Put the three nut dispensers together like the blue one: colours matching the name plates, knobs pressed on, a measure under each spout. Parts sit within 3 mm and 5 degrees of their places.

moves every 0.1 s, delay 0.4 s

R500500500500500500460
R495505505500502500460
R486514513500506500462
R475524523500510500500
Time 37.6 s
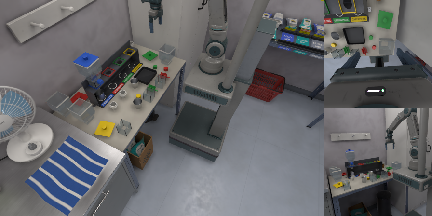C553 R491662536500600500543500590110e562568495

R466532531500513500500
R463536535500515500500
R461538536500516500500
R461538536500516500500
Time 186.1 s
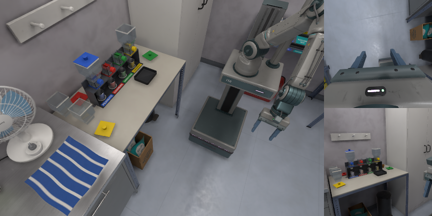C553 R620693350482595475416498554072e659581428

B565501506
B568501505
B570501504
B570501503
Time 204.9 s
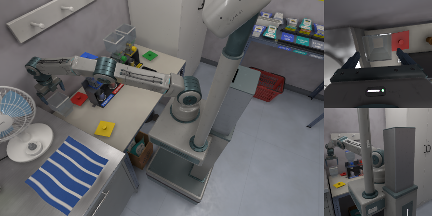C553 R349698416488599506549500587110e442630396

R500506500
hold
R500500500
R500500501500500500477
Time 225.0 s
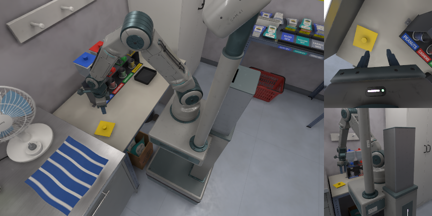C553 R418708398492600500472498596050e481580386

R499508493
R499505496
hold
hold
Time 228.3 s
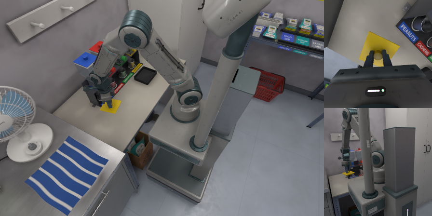C553 R427706412500600500474500596024e479581390

R518466549500503500500
R519466550501504499500
R519466549501504499500
R519466548500503500500
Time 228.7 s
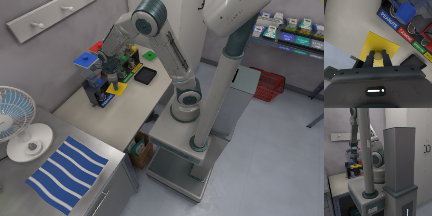C553 R435691433499600499478500597024e491574398

R519467549500503500500
R519467550500503500500
R518466550500503500500
R517466550500503500500
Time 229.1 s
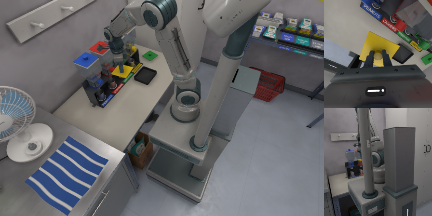C553 R443677454500600500483500599024e499571403

R515467551500504500500
R511468553501504500500
R504469554501503500500
R496472555500503500500e475521533
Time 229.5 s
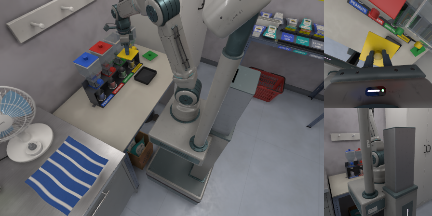C553 R451662475500600500487500599024e501571409

R486480555500503500500e470530540
R477490554
R474501548501501500500
R476510540
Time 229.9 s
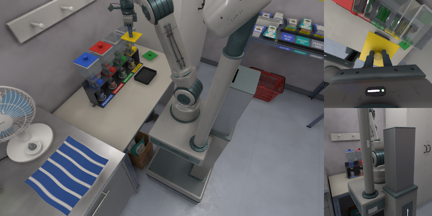C553 R455648498500600500492500600024e497575419

R481512528
R487510518500501500500
R492507510
R495505506
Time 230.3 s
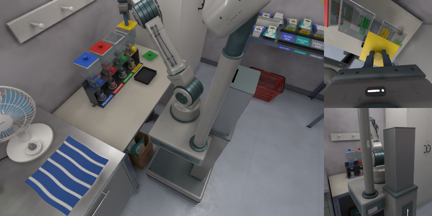C553 R446645519500600500495500600024e485590438

R497502503
R499500502
hold
hold
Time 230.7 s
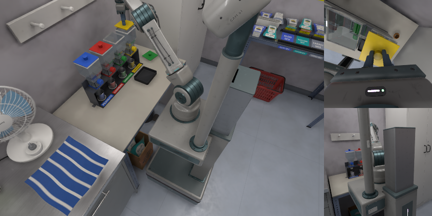C553 R441649526500600500496500600024e482601449

hold
R501505500501500501500
R501511500
R501512499
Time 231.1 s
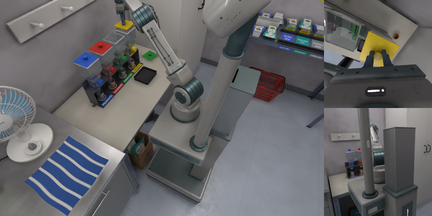C553 R441650527500600500496500600024e481602450

R500509499
R500506500
hold
R500501500
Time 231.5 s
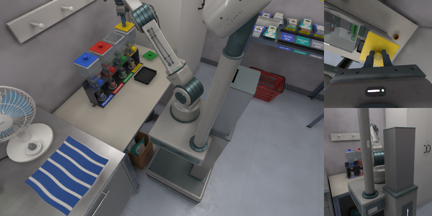C553 R441653527499600500496499600024e481601449

hold
hold
R500501500500500500516
hold
hold
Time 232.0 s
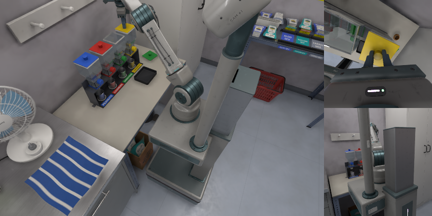C553 R441655527500600500496500600024e481601448

hold
R500491500
R500477500
R511475502
R529488505500499500500
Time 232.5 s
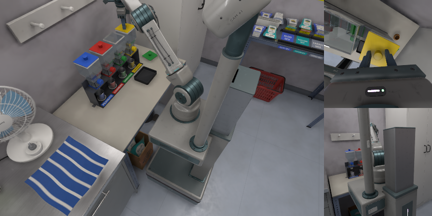C553 R441655527500600500496500600040e481601448

R544508509500499500510
R550526512
R548541515e510493502
R542549517500499500500e506502509
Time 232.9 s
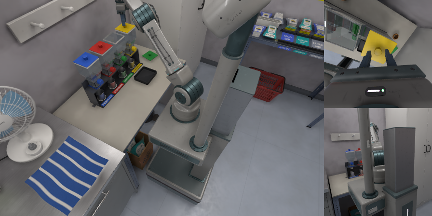C553 R442648527500600501496499600040e483600449

R535554518e504510515
R529558519
R522560522
R516561523500500499500
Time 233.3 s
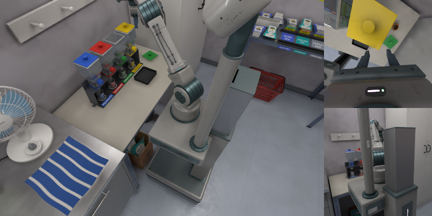C553 R462657532499600500495500600050e489595448

R510561525
R504561526
R500557526
R497551523500499500500e499546524
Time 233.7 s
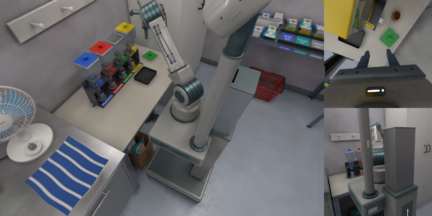C553 R475682541499600500494500600050e490601456

R495540519e500540517
R495528513e500530511
R497516508
R499509505
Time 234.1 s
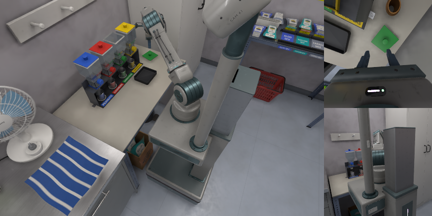C553 R478708551500600500494500600050e491619469

R499505503
R499503501
hold
hold
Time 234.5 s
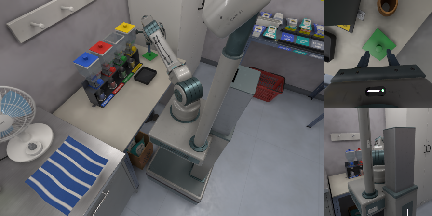C553 R476721557500600499493501600050e491633476

hold
R500511500
R501522500
R501526500
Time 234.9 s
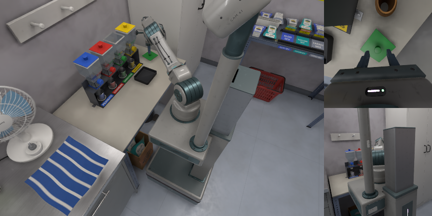C553 R476722558500600500493500600050e491635476

R501521500
R500512499
R500505500
R500501500
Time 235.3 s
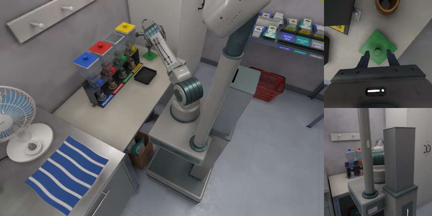C553 R476728558500600500493500600050e491638477

R500501500500500500468
hold
hold
hold
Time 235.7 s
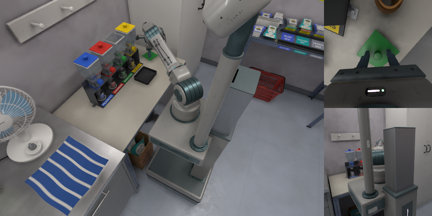C553 R476733558500600500493500600050e491641478

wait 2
R500487497500500500490
R501471494
R502455485
R503448474500499500500
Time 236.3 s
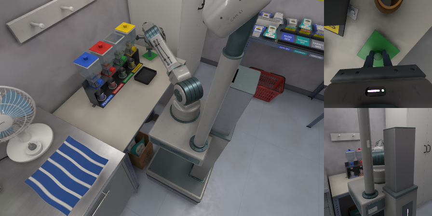C553 R476733558500600500493500600025e491641478

R504444468e494442469
R504444466500499500500
R504446465499499500500
R505445465499498500500
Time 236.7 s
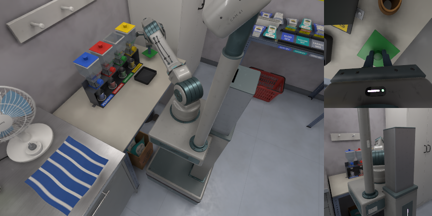C553 R476722555500600500493500600024e490631474

R505445465
R504445465
R504445465499499499500e510464461
R503445465499498499500e511467461
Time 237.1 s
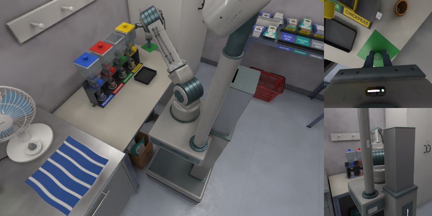C553 R478699541499600501491499600024e489606460

R499446465500498500500e514470462
R492448465500497500500
R479454466499496500500
R464462469499496499500
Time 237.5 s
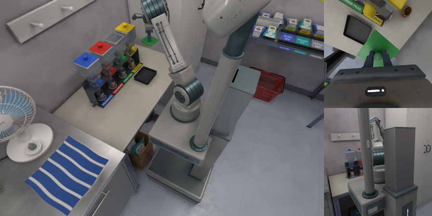C553 R480676526500600500489500599024e494588444

R450475476500495499500
R442487482500494500500
R438498487499494500500
R438504491500495500500
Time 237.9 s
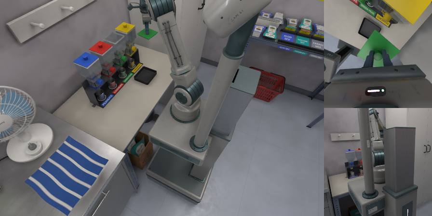C553 R476654512499600501485499599024e499577428

R443506494500495500500
R451505494500495501500
R465503496500497501500
R477502497500498501500
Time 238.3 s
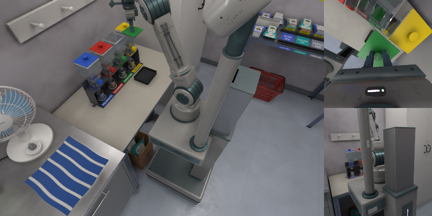C553 R453647503500600500477500597024e493579425

R486501498
R491501499500499500500
R495500500
R498500500
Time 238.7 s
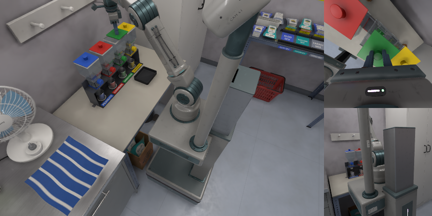C553 R432650500500600500471500596024e483586429

hold
hold
R498505501500502500500e496503498
R497510501e494504498
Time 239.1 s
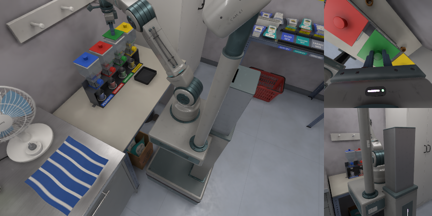C553 R427650500500600500470500595024e480588430

R497512501501502500500
R500509501
R501505500500500500500
R500503500
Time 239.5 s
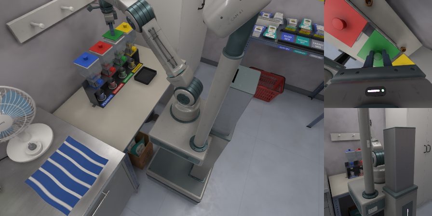C553 R427651500500600500471500596024e480589429

hold
hold
R500499499
R501498499
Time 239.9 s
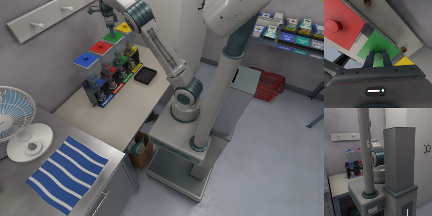C553 R426655500500600500472500596024e478590429

R501499499
R501501499
hold
hold
hold
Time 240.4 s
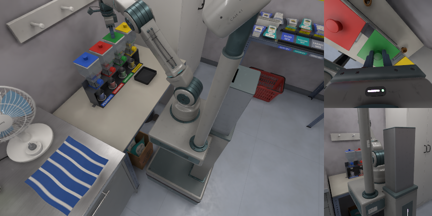C553 R426655500500600500472500596024e479589429

R500500500500500500516
hold
hold
hold
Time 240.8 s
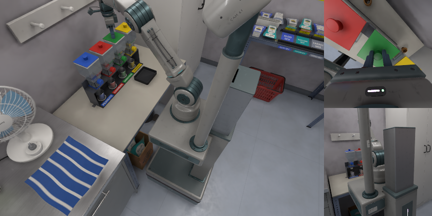C553 R427655500500600500472500596024e479589429

R500493500
R500480500
R503468499
R508461496
R517457492500500500540
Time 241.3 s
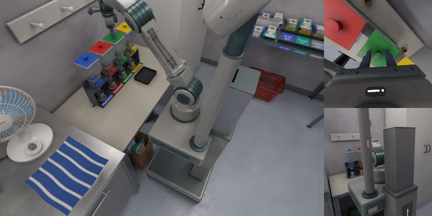C553 R427655500500600500472500596040e479589429

R526454487
R530456484
R528461485
R522469489
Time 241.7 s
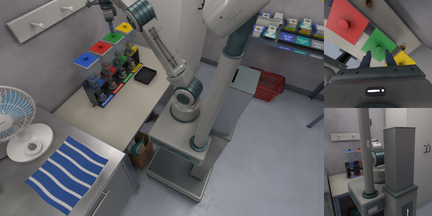C553 R428643499500600500472500596040e481587428

R517477492
R511485495
R505493497
R501498499
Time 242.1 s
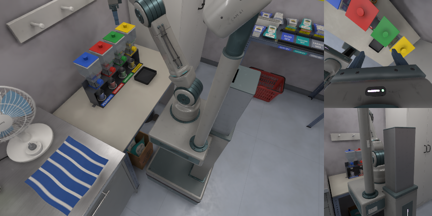C553 R439625493500600501472499596080e491579422

hold
hold
hold
hold
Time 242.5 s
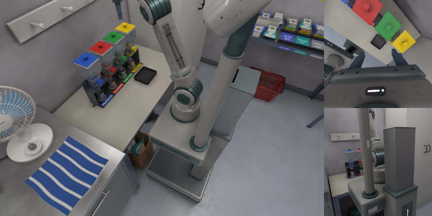C553 R444618491500600501472499596080e495576420

hold
hold
hold
hold
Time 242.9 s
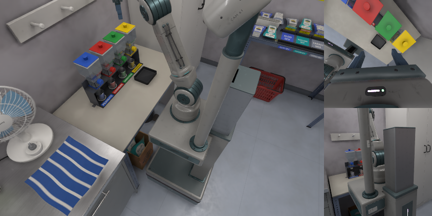C553 R444618491500600500472500596080e495576420

hold
hold
hold
hold
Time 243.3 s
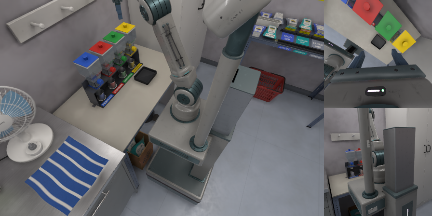C553 R444618491500600500472500596080e495576420

done
